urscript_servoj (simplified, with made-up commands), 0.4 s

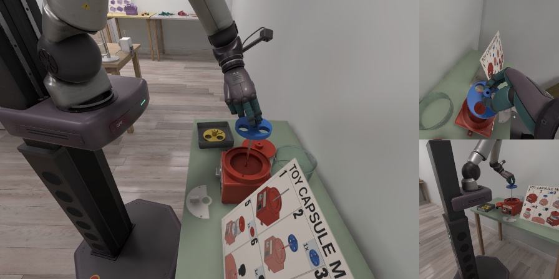R joints 12 38 53 119 99 -75 -6, 479 95 1007, 38 6 -92, 20 -98 2, 14, tips 15 31 124, 24 60 125, 6 60 126, -10 43 56, -22 42 51. Torso joints 744. Base. Camera 454 -388 1293, -15 77 -61, 98 22 3
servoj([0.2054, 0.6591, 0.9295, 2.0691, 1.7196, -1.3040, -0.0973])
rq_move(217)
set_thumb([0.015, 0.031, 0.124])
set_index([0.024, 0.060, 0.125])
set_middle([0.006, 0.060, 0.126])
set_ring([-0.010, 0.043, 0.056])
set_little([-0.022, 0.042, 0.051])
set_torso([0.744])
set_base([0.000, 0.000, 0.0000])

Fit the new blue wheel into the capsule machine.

servoj([0.1907, 0.6844, 0.9121, 2.0688, 1.7018, -1.3039, -0.0779])
rq_move(254)
set_thumb([0.015, 0.044, 0.121])
set_index([0.023, 0.055, 0.124])
set_middle([0.006, 0.051, 0.122])
set_ring([-0.011, 0.043, 0.056])
set_little([-0.021, 0.042, 0.051])
